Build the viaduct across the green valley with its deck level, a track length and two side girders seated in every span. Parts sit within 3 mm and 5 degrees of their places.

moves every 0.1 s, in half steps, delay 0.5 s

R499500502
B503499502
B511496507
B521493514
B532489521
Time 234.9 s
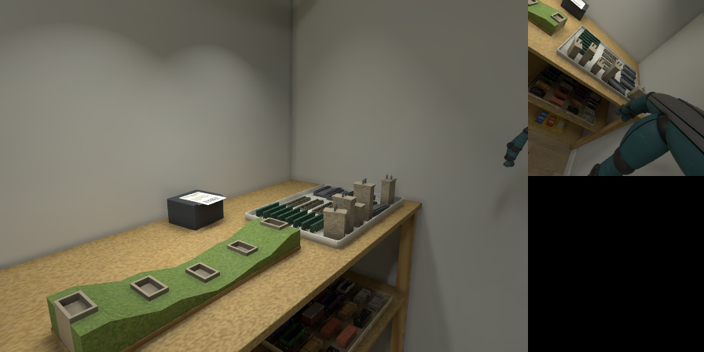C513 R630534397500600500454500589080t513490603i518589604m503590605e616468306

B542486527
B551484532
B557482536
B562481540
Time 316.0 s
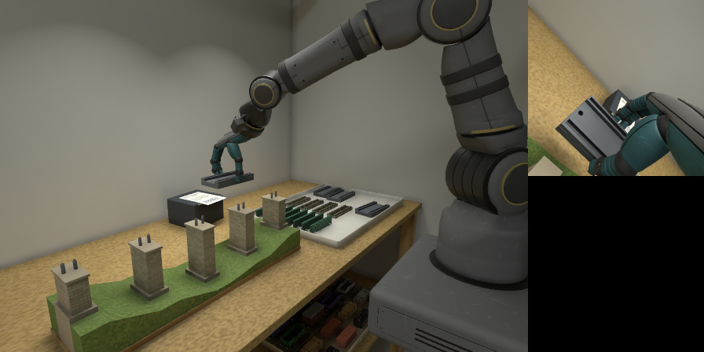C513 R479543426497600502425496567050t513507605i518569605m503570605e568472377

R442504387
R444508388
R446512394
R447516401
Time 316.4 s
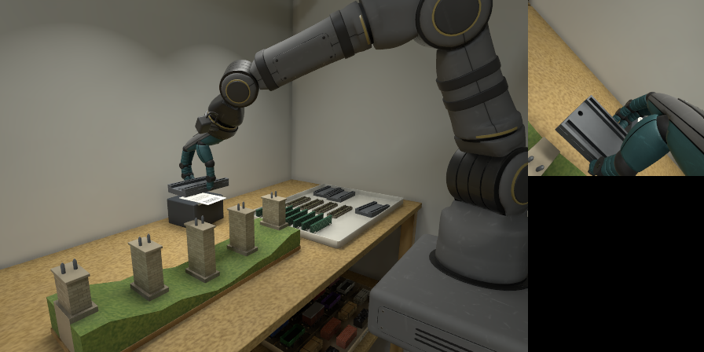C513 R467541405498600503425496566050t513507605i518569605m504570605e563474370

R451520417499500501500
R458520432
R466518450
R473514465
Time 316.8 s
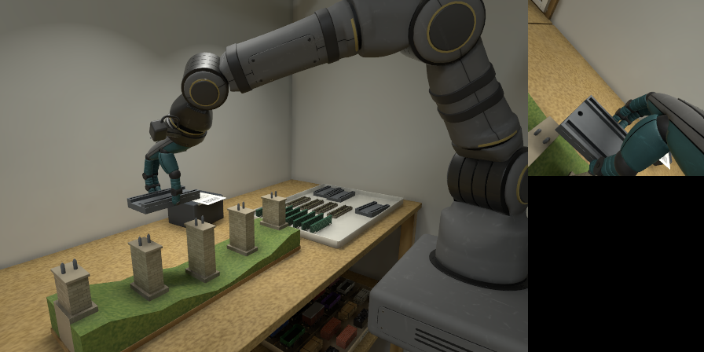C513 R456542384498600503425496566050t512507605i518569605m504570605e555480362

R482510478
hold
hold
hold
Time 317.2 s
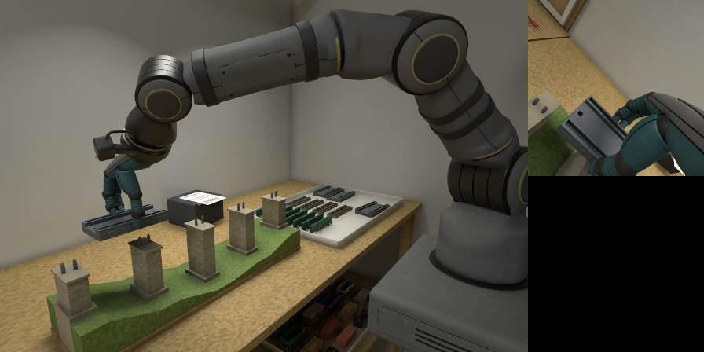C513 R446545367498600502425497566050t512507605i518569605m504570605e547489356

hold
hold
R501498504
Rt503529495i499481497
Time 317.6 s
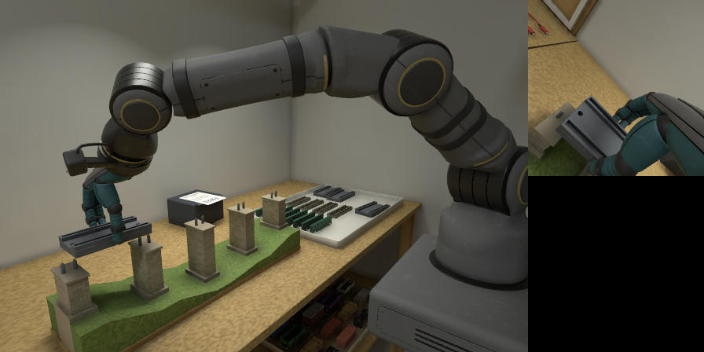C513 R442548362497600502425496566050t512507605i518569605m504570605e543494355

hold
R503498503
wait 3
R499504501500500497500
R499510501
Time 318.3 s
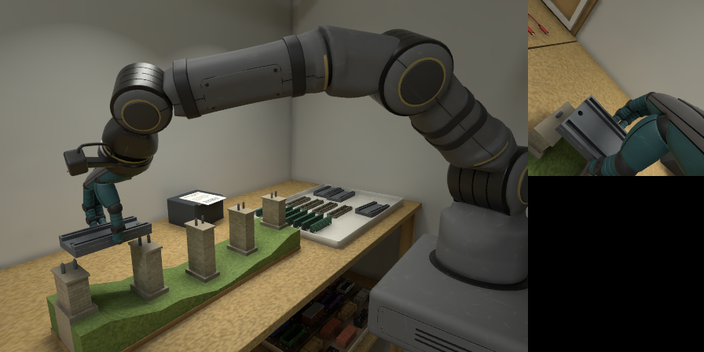C513 R442547362497600502425496566050t513507605i518569605m504570605e543494355

R500512500
R501510501501500499500
R501506501
R500506503
R500506503
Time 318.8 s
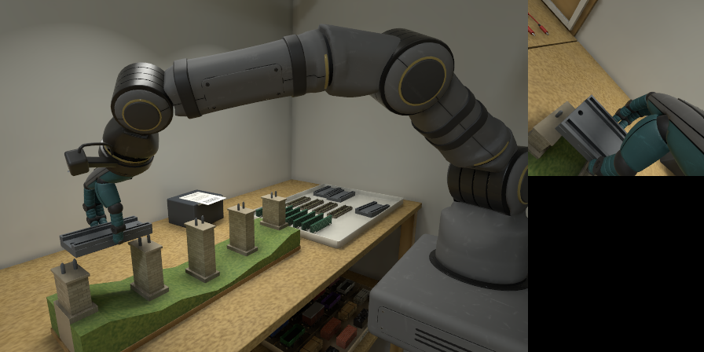C513 R443548362498600502425497566050t513507605i518569605m504570605e543494355

R501508501
R501510501
R501512501
R500514503
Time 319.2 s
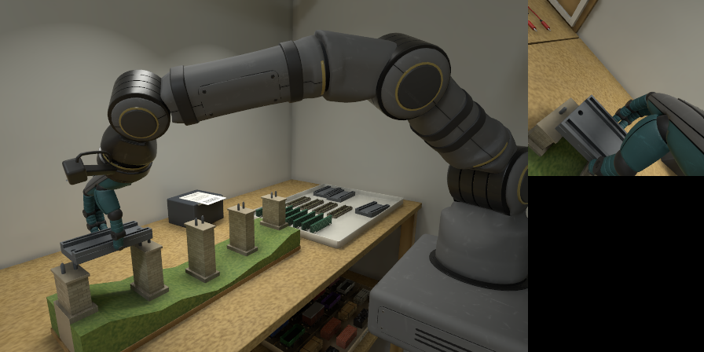C513 R442550362499600503425497566050t513507605i518569605m504570605e542496354

R501514501
R501510501
hold
hold
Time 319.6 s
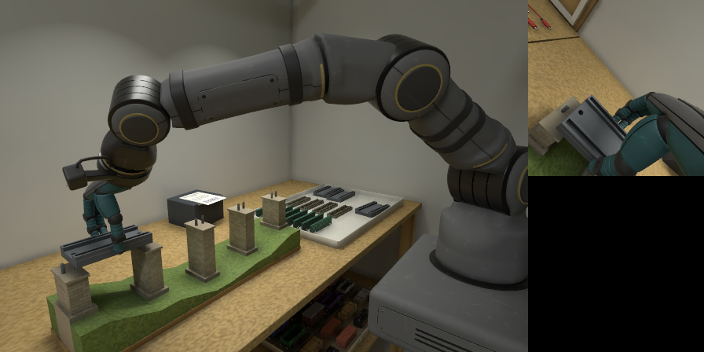C513 R442551362499600503425497566050t513507605i518569605m504570605e542496354

Rt501522497i499486498m500492498
Rt500508500i500495500m500497500
Rt500499500i500501500m500501500
Rt500499500i500501500
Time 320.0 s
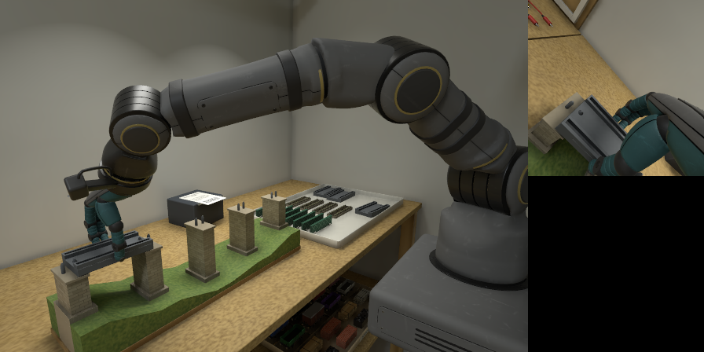C513 R442554362499600503425497566050t513507605i518569605m504570605e542497354

Rt500499500i500502500m500502500
Rt500499500i500502500m500503500
Rt500495500i500506500m500506500
Rt500496500i500506500
Rt500498500i500504500
Rm499502500
R500496503
R500482503t500501500
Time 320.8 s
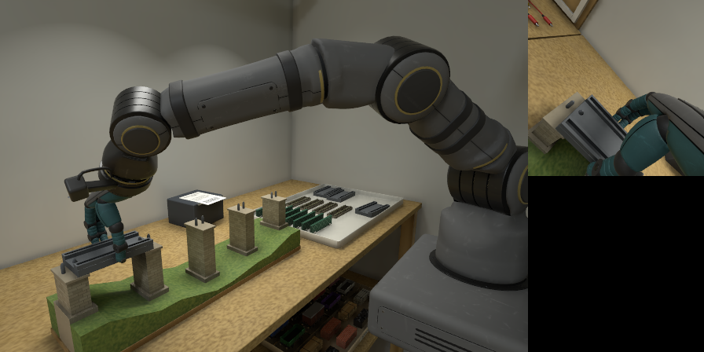C513 R442554362499600503425497566057t513503605i518572605m504573606e542497354

R500462503
R501436510
R505422523
R511416547
R517422570
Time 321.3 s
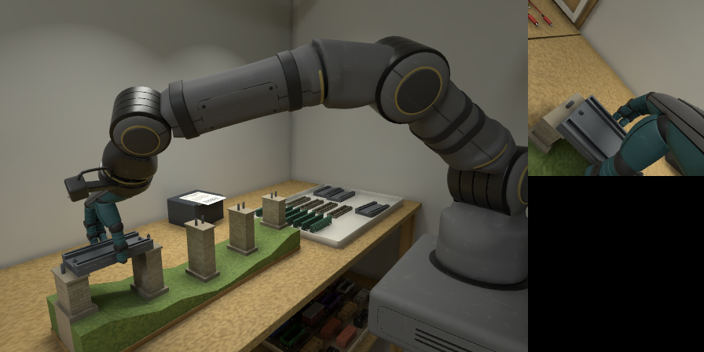C513 R442554362499600503425497566065t513500605i518577605m504578606e542497354

R526436594
R534452608499500499500
R544468619
R549478622
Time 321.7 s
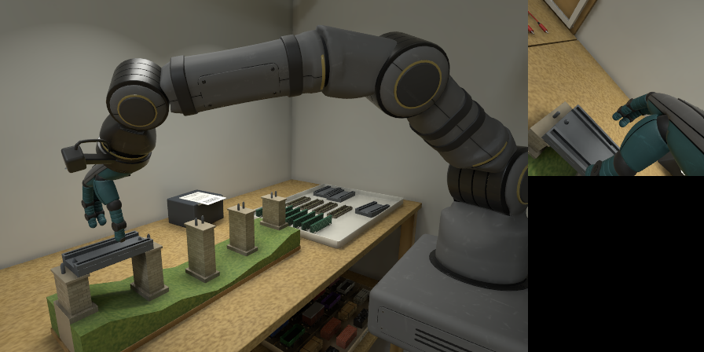C513 R442545364499600503425497566064t513501605i518577605m503578606e543494356

R555490619e542462535
R558498616499500499500e540466531
R562504615
R565508615
